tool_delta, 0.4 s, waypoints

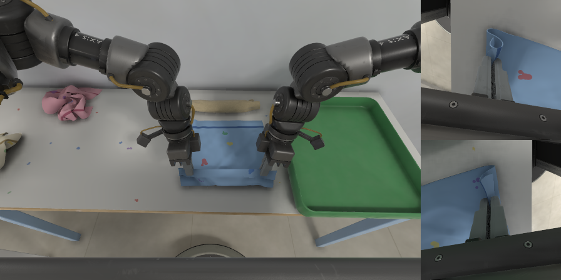R 148 507 253, -15 95 -26, -3 -27 -96, 2. L -58 508 256, 13 95 -27, 2 27 96, 2. Base. Head 0 55. Camera 568, 0 82 57, 100 0 0

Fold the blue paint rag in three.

R499474499486504502501 L500526499514504498501 B500500500 E500500
